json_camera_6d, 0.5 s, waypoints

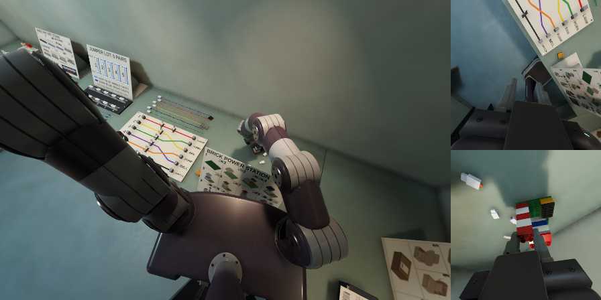R 193 -38 968, 44 30 85, -34 -82 47, 30. L -362 31 589, 0 50 87, 95 -27 15, 38. Base. Head 12 60. Camera 926, 0 -50 -87
{"right": {"position": [0.193, -0.038, 0.968], "rotation": [-0.830, 0.494, 0.258, -0.341, -0.816, 0.466], "gripper": 0.030}, "left": {"position": [-0.362, 0.031, 0.589], "rotation": [-0.305, -0.825, 0.476, 0.952, -0.266, 0.149], "gripper": 0.038}, "base": [0.000, 0.000, 0.000], "head": [0.208, 1.047]}

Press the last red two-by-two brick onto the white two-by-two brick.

{"right": {"position": [0.194, -0.036, 0.970], "rotation": [-0.834, 0.493, 0.249, -0.342, -0.815, 0.469], "gripper": 0.021}, "left": {"position": [-0.362, 0.030, 0.590], "rotation": [-0.305, -0.824, 0.477, 0.952, -0.265, 0.150], "gripper": 0.038}, "base": [0.000, 0.000, 0.000], "head": [0.209, 1.047]}
